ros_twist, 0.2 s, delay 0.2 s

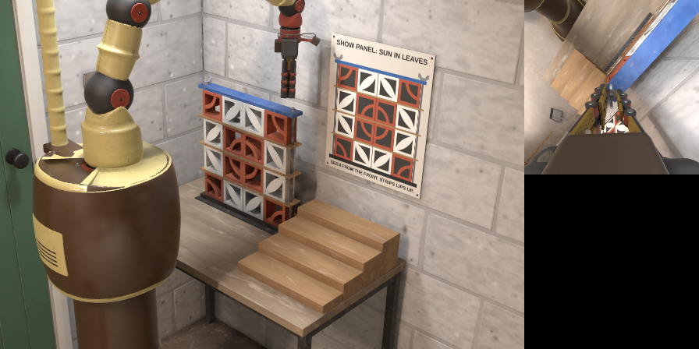R 667 -27 521, -1 1 -100, 69 72 0, 18. Base. Camera -917 -1638 1255, 61 67 -41, 74 -67 1

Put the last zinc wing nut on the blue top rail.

twist: {linear: {x: 0.005, y: -0.005, z: -0.060}, angular: {x: 0.00, y: 0.00, z: 0.01}}
gripper: {position: 0.008}
cmd_vel: {linear: {x: 0.000, y: 0.000}, angular: {z: 0.00}}
